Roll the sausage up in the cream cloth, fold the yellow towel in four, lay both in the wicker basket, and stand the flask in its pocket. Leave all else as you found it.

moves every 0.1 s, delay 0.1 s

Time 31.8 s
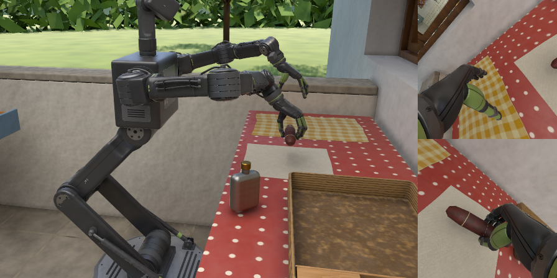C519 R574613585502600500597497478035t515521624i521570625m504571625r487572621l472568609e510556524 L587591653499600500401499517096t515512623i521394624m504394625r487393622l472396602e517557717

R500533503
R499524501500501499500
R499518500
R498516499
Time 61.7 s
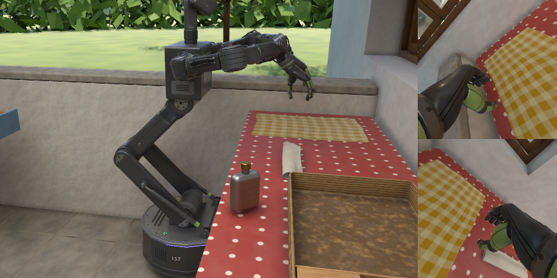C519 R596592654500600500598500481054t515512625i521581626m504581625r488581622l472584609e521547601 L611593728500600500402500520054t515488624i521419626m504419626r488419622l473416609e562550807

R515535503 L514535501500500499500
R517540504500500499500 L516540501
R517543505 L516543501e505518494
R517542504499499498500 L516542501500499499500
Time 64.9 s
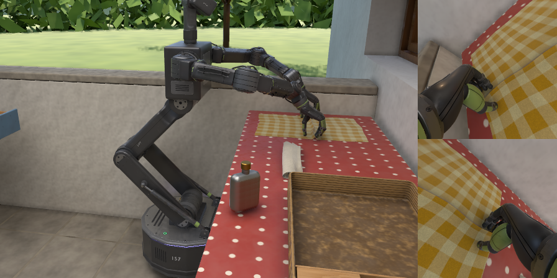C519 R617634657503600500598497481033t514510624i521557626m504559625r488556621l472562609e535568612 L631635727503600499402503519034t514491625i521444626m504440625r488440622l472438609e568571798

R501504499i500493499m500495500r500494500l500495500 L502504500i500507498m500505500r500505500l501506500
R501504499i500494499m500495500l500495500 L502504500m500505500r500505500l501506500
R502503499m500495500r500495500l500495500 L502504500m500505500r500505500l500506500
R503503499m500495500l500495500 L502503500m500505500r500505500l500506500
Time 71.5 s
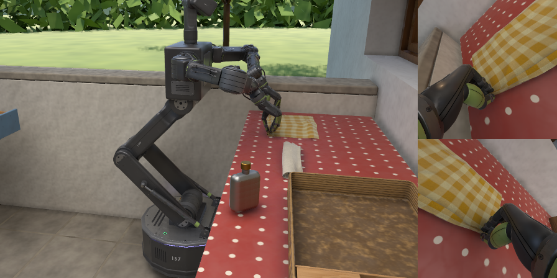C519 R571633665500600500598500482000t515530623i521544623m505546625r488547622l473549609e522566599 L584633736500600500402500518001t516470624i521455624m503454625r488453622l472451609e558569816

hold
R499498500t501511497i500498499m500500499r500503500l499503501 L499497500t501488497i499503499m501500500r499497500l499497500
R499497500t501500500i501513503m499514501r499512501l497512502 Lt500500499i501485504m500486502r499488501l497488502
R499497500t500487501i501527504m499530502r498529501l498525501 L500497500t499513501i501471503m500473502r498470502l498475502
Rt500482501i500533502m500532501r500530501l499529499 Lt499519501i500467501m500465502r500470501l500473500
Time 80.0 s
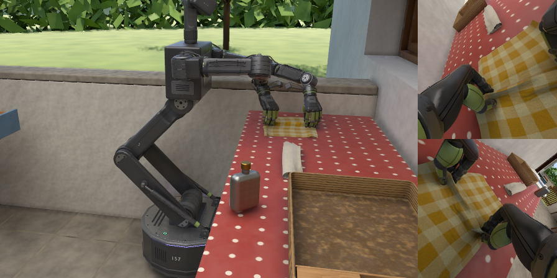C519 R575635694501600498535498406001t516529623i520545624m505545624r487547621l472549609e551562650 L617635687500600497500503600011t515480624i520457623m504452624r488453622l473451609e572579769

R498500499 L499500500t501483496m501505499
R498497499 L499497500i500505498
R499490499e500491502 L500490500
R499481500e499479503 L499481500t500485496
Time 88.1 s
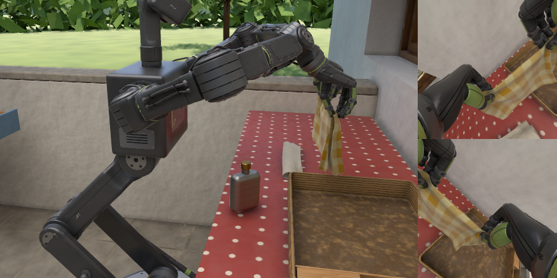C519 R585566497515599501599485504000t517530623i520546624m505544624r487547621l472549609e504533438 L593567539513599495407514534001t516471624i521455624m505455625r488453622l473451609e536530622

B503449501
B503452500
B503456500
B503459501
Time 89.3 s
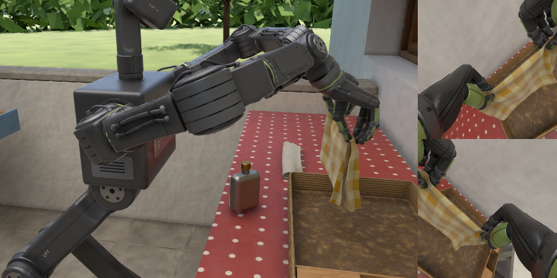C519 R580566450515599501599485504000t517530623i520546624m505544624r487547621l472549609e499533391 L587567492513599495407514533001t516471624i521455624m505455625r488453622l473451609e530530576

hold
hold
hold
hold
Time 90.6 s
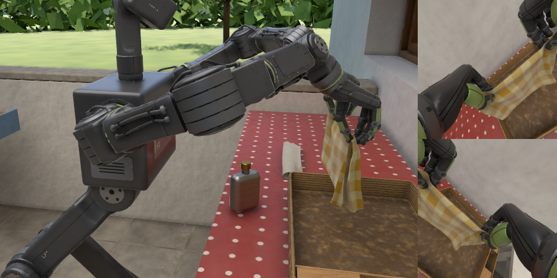C519 R580566450515599501599485505000t517530623i520546624m505544624r487547621l472549609e499533390 L587567491513599495407514533001t516471624i521455624m505455625r488453622l473451609e530530574

R489508499500501501500 L490508500501500501500
R479518498500501502500 L479518499501500502500
R470526497500501504500 L471526498501501503500
R465531497500501505500 L466530497501501503500
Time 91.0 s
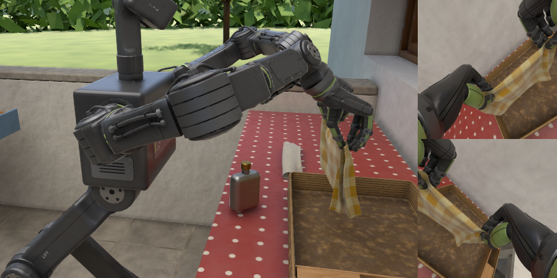C519 R575571449513599501599487504000t517530623i520546624m505544624r487547621l472549609e497534387 L581572491512599496406512533001t516471624i521455624m505455625r488453622l473451609e530530575

R463534497500501505500 L465533497502501504500
R466536497500501505500 L468535497502501504500e503506499
R481540495499501505500 L482539496501501504500e506510496
R497544494499501505500 L497542495501501504500e511517492
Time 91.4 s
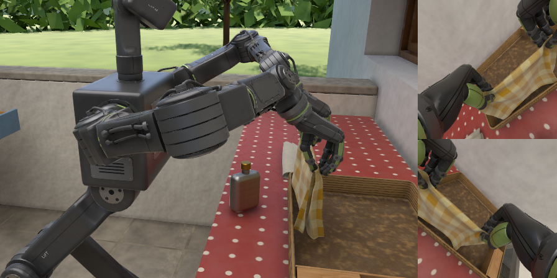C519 R561586448507600501600493504000t517530623i520546624m505544624r487547621l472549609e493539381 L568586490507600498406507534001t516471624i521455624m505455625r488453622l473451609e531533576

R514543495500500504500 L515542495502500504500e514522489
R525540495500500503500 L527540495501500503500e513522488
R529538494499501503500 L531538496501501503500e511520487
R530536494499501502500 L531535496
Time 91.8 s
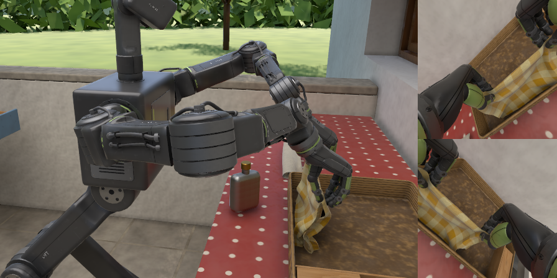C519 R568603445502600500600498504000t517530623i520546624m505544624r487547621l472549609e497546381 L576604487502600500406502534001t516471624i521455624m505455625r488453622l473451609e536541571

R528532495500500502500 L529531496501500501500
R526528495500500502500 L527527496500500502500
R525525494 L526525497500500502500
R525524495500501502500 L526524497501500501500
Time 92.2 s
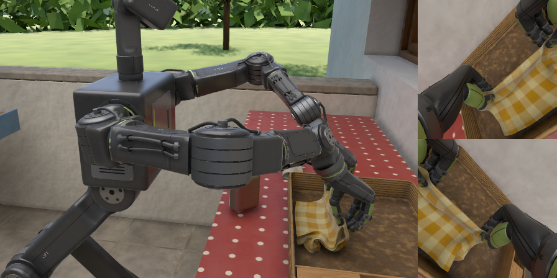C519 R581616443499600500600501504000t517530623i520546624m505544624r487547621l472549609e504554386 L588617485498600501406498534001t516471624i521455624m505455625r488453622l473451609e540549565

R525524495 L527523497501500501500
R524523495499500502500 L526522497
R522521495 L524520497500501501500e505515480
R518517496500501501500 L520517498
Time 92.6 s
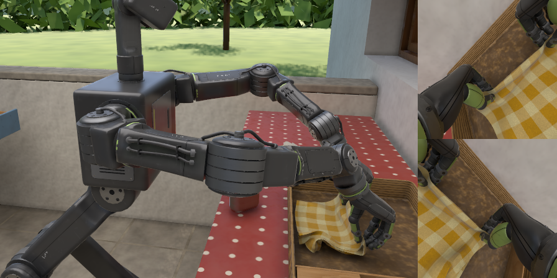C519 R592626441496600500600504504000t517530623i520546624m505544624r487547621l472549609e509560392 L599627483496600502406496534001t516471624i521455624m505455625r488453622l473451609e543557558

R510510497 L512510499500500500500
hold
R499500499499500500500
L499499502
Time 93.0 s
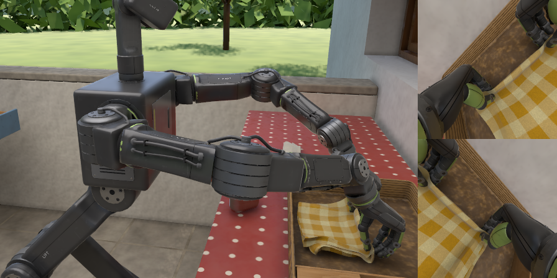C519 R596630440495600500600505503000t517530623i520546624m505544624r487547621l472549609e512563396 L603631482495600502406495534001t516471624i521455624m505455624r488453622l473451609e543560553

hold
Ri500493497m499498499r500501500 Li499506497m500502499r500499500
R500498499t499502499i501504501m499509502r499511502l497509503 L502498501t500495499i500494502m499491502r499489502l497491503
R503496499t498486502i501527504m499528504r498526503l497526503 L505496500t499514501i501471504m499475503r498472503l496472503
R504496499t498475502i500541502m500538502r498537501l500536500 L506496500t499528501i501459502m499458501r499462501l499460499
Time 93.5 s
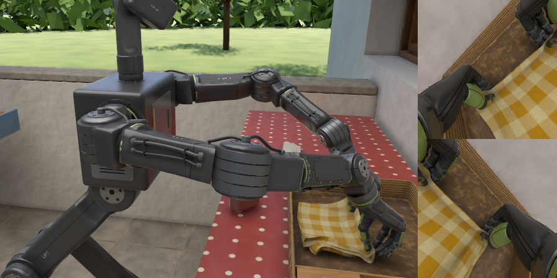C519 R596630440495600500600505504001t517530623i521547624m504546625r487549622l472551610e512563396 L603630482495600502406495534002t516469624i521452625m505453625r487451622l472450609e543560553

R504497501t499475501i500534500m500535499r501531499l502528498 L505497499t499529501i500465500m500467500r500466498
R504498501i500521498r502518498l501516497 L504497499i499478497m500481498r502480497
R504497500r502508498l502508497 L504495499m500490498r501490498l502492497
R504492500 L505486499
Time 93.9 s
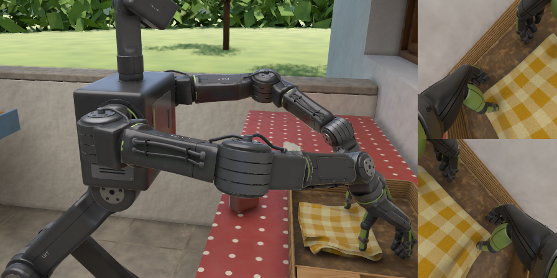C519 R599629440495600500600505503065t515506625i521586626m504587626r486587623l471586610e513563398 L606629482495600502406495534069t515497625i521412627m504413626r487411622l471411609e544561552

R503485500 L506473499i500498500
R503477500 L507459499
R504471499 L508451501e498479495
R505467499l499504499 L505449509
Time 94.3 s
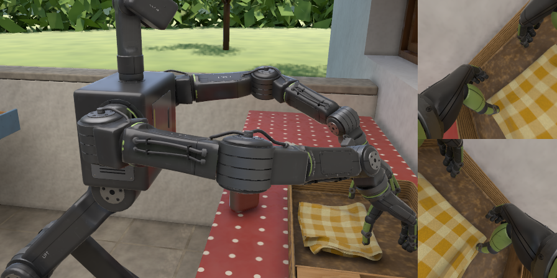C519 R601623439495600500600505503070t515504624i521589626m504589625r487590621l473588610e514561399 L609619481495600502406495534077t515499625i521408626m504408625r487407622l472406607e543557551

R504465499 L500453520500499500500
R497466500500502500500 L492467534500498499500
R490468499500504500500 L485482545500497499500
R480473498500507499500e490480489 L481492550499497499500e485491550
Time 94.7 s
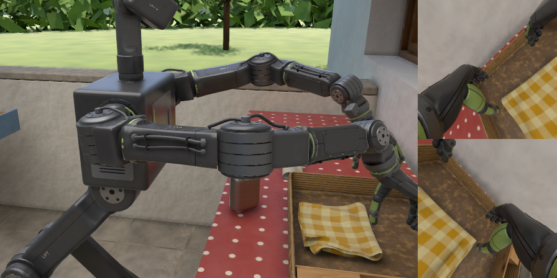C519 R602610439495600500600505502070t515504624i521589626m504589625r487590621l472591609e513555399 L610601489496600502406496533077t515499625i521408626m504407625r487407622l472406607e541548558

R473478497500510499500 L479495551499498499500
R468483496500511499500 L479497550500498499500
R467485496500510500500 L480498550500497499500
R467486496500510500500 L480498549500497500500
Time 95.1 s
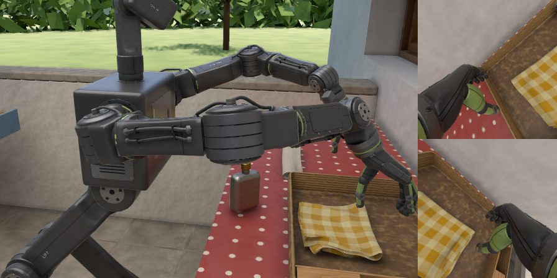C519 R592600438497600500599503489070t515504624i521589626m504589625r487590621l472592608e507546393 L602598511499600501404498529077t515499625i521408626m504407625r487407622l472406607e534545581

R468486496500510500500 L480498549500497500500e472504541
R467486497499510500500 L479497550500498499500e469504539
R467486497499510500500 L479497550500498499500e467507537
R467486497500510500500 L480497549500497499500e466510534
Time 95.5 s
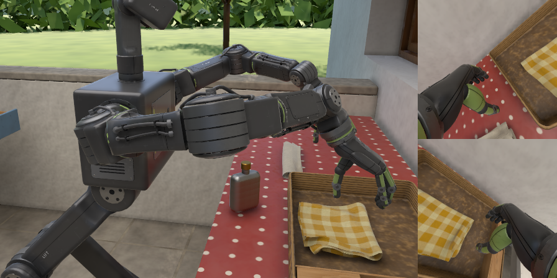C519 R578594436497600500597503474070t515504624i521589626m504589625r487590621l472592608e501541387 L594598533500600500403500525077t515499625i521408626m504407625r487407622l472406607e521547599

R467486496500510500500 L480498549500497499500
R467486496500510500500 L480498549500498499500
R467486497500510500500 L480500549500498499500
R467486496500510500500 L482506548500498500500
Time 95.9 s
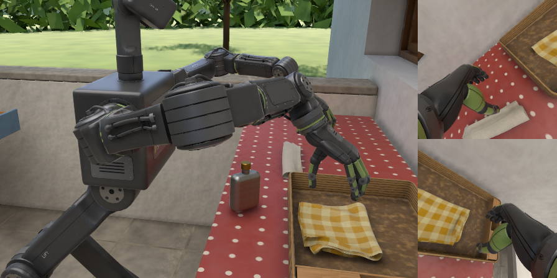C519 R564589435499600500592501460070t515504624i521589626m504589625r487590621l472592608e494537383 L586597554502600500402502522077t515499625i521408626m504407625r487407622l472406607e505553614

R467486496500510500500 L483514546500498500500
R469487496500510500500 L485522543
R472487497499508500500 L488527538
R477490497499507500500 L491524530
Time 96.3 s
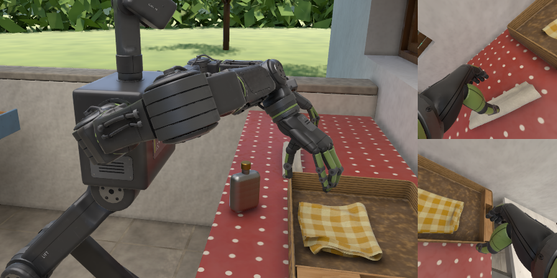C519 R550583434500600501584500447070t515504624i521589626m504589625r487590621l472592608e489533381 L579603575503600499402503519077t515499625i521408626m504407625r487407622l472406607e490561622

R483493498500505500500e493492500 L493518521
R491496498 L496509510
R496498498
hold
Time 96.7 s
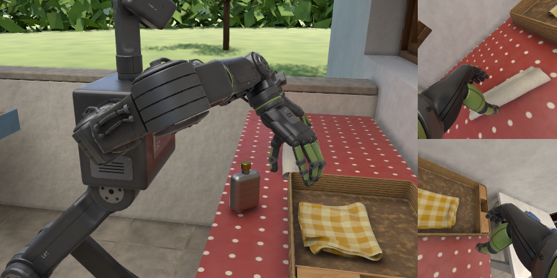C519 R543580433500600500580500440070t515504624i521589626m504589625r487590621l472592608e486530380 L576612585502600499402502519077t515499625i521408626m504407625r487407622l472406607e483565624

hold
hold
hold
R499499500500501500500 L501510502
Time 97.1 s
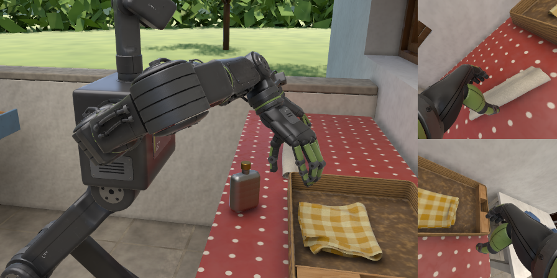C519 R543580433500600500580500441070t515504624i521589626m504589625r487590621l472592608e486530380 L576612585502600500402502519077t515499625i521408626m504407625r487407622l472406607e483565624

L503522505
L504530506
L504532506
L502528504
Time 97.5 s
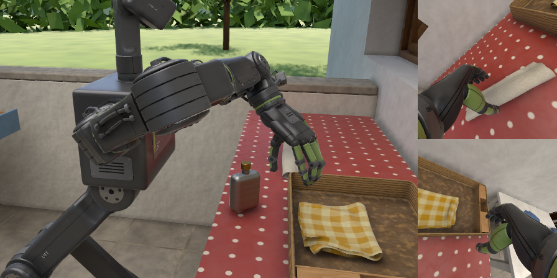C519 R543580433500600500580500440070t515504624i521589626m504589625r487590621l472592608e486530380 L578620587502600500402502519077t515499625i521408626m504407625r487407622l472406607e484565624

L500523502
L500519500
L499517500
L499510499
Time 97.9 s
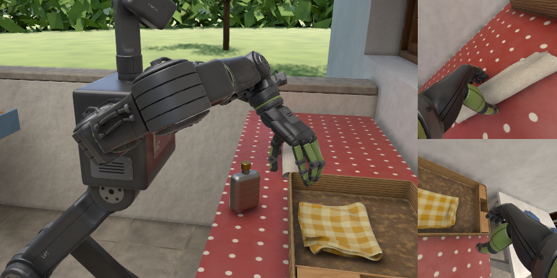C519 R543580433500600500580500440070t515504624i521589626m504589625r487590621l472592608e486530380 L579631588502600500402502519077t515499625i521408626m504407625r487407622l472406607e486565623

hold
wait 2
L499498500
Lt500497500i500504500m500505500r500505500l501510502
Ll501512502
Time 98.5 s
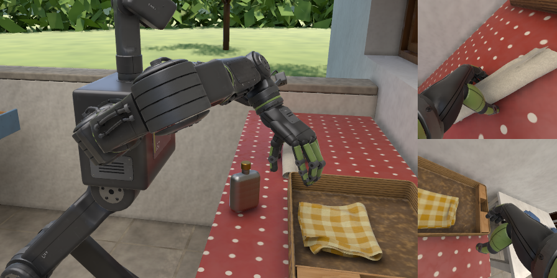C519 R543580433500600500580500440070t515504624i521589626m504589625r487590621l472592608e486530380 L579634588502600500402502519077t515499625i521408626m504407625r487407622l472406607e487566623

Lt500497500m500505500
Lt500497500i500504500m500505500r500505500l500507500
Lt500497500i500504500m500505500r500505500l500506500
Lt500497500i500504500m500505500r500505500l500506500
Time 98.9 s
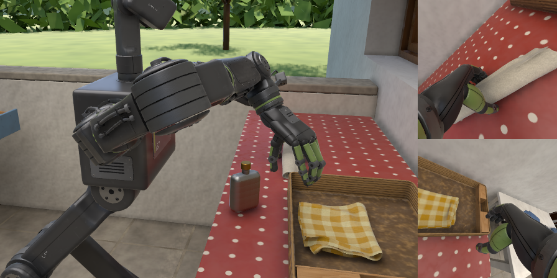C519 R543580433500600500580500440070t515504624i521589626m504589625r487590621l472592608e486530380 L579634588502600500402502519069t515496625i521412626m504413625r487412622l473419609e487566623

Lt500497500i500504500m500505500r500505500l500506500
Lt500497500i500504500m500505500r500505500l500506500
Lt500497500i500504500m500505500r500505500l500506500
Lt500496500i500505500m500505500r500505500l500505500
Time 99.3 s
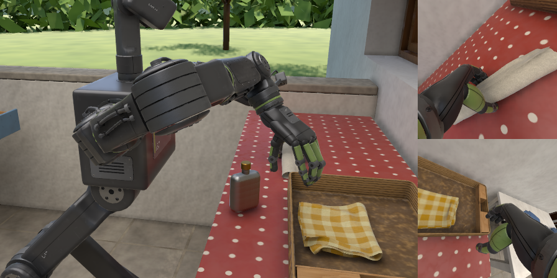C519 R543580433500600500580500440070t515504624i521589626m504589625r487590621l472592608e486530380 L579634588502600500402502519060t515493625i521417626m504420625r487419622l473426609e487566623

Lt500496500i500505500m500505500r500505500l500505500
Lt500496500i500505500m500505500r500505500l500505500
Lt500495500i500506500m500505500r500505500l500505500
Lt500495500i500506500m500505500r500506500l500505500
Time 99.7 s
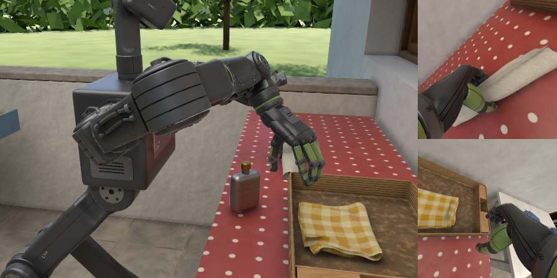C519 R543580433500600500580500440070t515504624i521589626m504589625r487590621l472592608e486530380 L579634588502600500402502519050t515489625i521423626m504426625r487425622l473432609e487566623

Lt500494500i501506500m500505500r500506500l500505500
Lt500494500i501506500m500505500r500506500l500505500
Lt500498500i500506500m500505500r500506500l500505500
Li500507500m500506500r500506500l500505500
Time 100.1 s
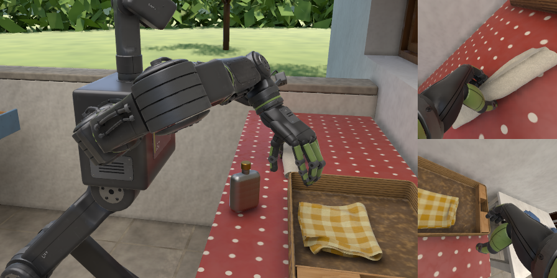C519 R543580433500600500580500440070t515504624i521589626m504589625r487590621l472592608e486530380 L579634588502600500402502519044t516488625i521429626m504430626r487432622l472436609e487566623

Li500508499m500506499r500506499l500506500
Li500509499m500507499r500507499l500506500
Lt499496499i500509499m500507499r500507499l500506500
Li500503499l500507500
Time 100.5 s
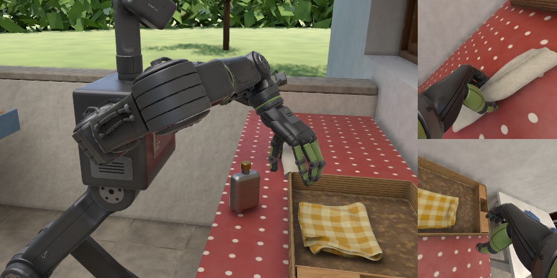C519 R543580433500600500580500440070t515504624i521589626m504589625r487590621l472592608e486530380 L579634588502600500402502519043t517492625i521434626m504435626r487437622l472442610e487566623

Lt498495500m500506499r500506500l501507499
Lm500506499r501506500l501506499
Lm500507499r501506499
Lt498493500m501507499r501508499
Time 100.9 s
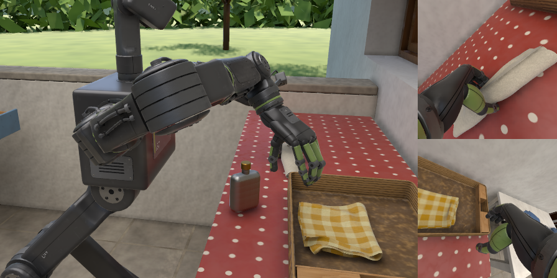C519 R543580433500600500580500440070t515504624i521589626m504589625r487590621l472592608e486530380 L579634588502600500402502519044t517496624i521436625m503439626r487442623l471448610e487566623

Lt498495500m501507499
Lt498490500i500502499m501503498r500502499l501494500
Lt498483500i500505499m500505497
Lt499476499i499509498m500507496
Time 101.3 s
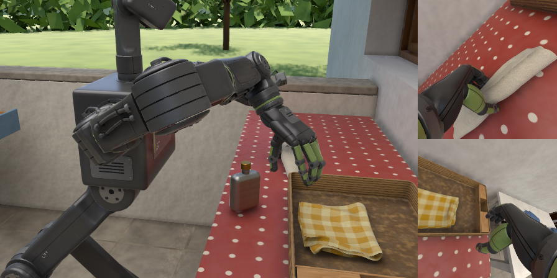C519 R543580433500600500580500440070t515504624i521589626m504589625r487590621l472592608e486530380 L579634588502600500402502519044t517497624i521436625m504441627r487444623l472449609e487566623

Lt499475498i499510497r501504498
Lt499475498i499511497m501509496r501505498l500501500
Lt499475498m501510497
Lt499481499i500509498m501508497r500504498
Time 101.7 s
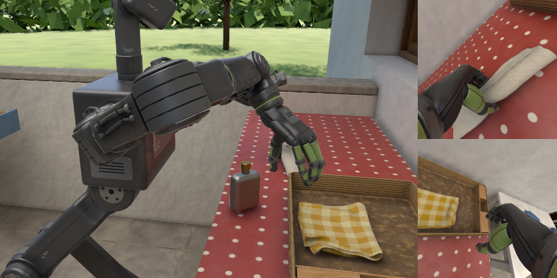C519 R543580433500600500580500440070t515504624i521589626m504589625r487590621l472592608e486530380 L579634588502600500402502519042t517495624i521436625m503440627r487443623l473444609e487566623

Lt498485500i500507499m500507498
Lm500508497l500501500
Lr501503499
Lm501508497
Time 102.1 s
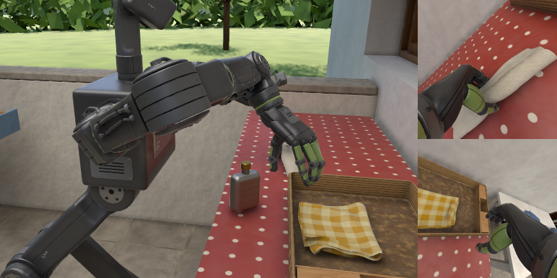C519 R543580433500600500580500440070t515504624i521589626m504589625r487590621l472592608e486530380 L579634588502600500402502519043t517496624i521436626m503440627r487443622l472445609e487566623

hold
hold
L499497499
L501486499
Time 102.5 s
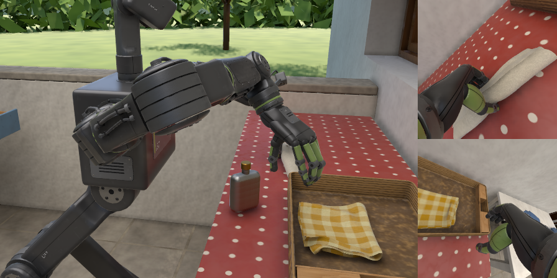C519 R543580433500600500580500440070t515504624i521589626m504589625r487590621l472592608e486530380 L579634588502600500402502519043t517496624i521437626m504441627r487443622l472446609e487566623

L503472498i500507498
L505457498t498482499i500508497
L506449497t498481499
L507445495t499479499i499509497m501509496
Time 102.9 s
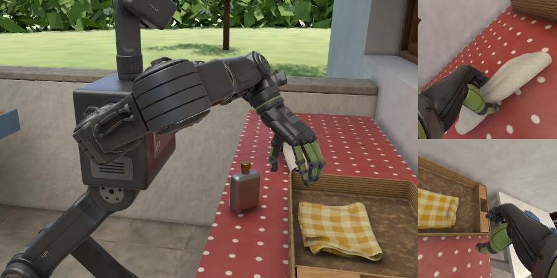C519 R543580433500600500580500440070t515504624i521589626m504589625r487590621l472592608e486530380 L580624588502600500402502519043t517496624i521437626m504441627r487443622l472446609e486565623

L508448490t499477498i499510497r500504498
Re500499500 L510456479t499475498i499511497m501510496e517486494
L512466466500501499500t499474498i500512497e523482491
L513478456500502498500
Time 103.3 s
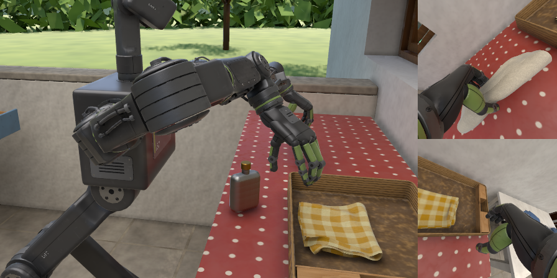C519 R543580433500600500580500440070t515504624i521589626m504589625r487590621l472592608e486530380 L584604583502600499402502519042t517495624i521437626m504440627r487443622l472446609e490561622

L512492450500502499500m500511495
L512498448500502499500t499473497l500501500
L512499448500503499500
L512498448e533487477
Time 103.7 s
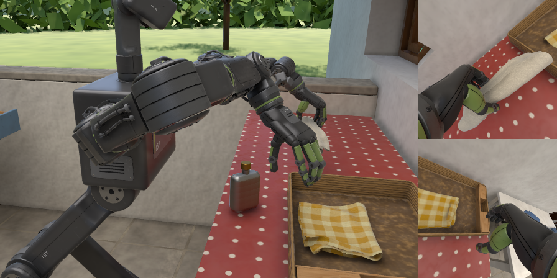C519 R543580433500600500580500440070t515504624i521589626m504589625r487590621l472592608e486530380 L590599563504600499403504522042t517495624i521437626m503440628r487443622l472446609e503555615

L512498448500502499500i499513496e533487474
L511498448500502498500e531488472
L511499448500502498500e530490470
L512499449499502499500e530492467
